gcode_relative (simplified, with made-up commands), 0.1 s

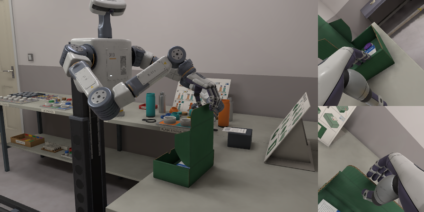R 653 -92 1067, 9 2 -100, 98 18 9, 28, tips 15 25 125, 21 68 125, 4 68 125, -13 69 122, -27 71 110. L 559 45 865, 1 -28 -96, 0 96 -28, 96, tips 15 12 123, 21 -106 124, 4 -108 125, -13 -107 121, -28 -102 104. Base. Camera 1060 -1052 1280, -53 82 -20, 84 55 0

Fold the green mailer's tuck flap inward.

T1 G91 G1 X0.0 Y0.0 Z0.0 A0.0 B0.0 C0.0 S28.0
T2 M100 (middle) -0.5 1.0 -0.3
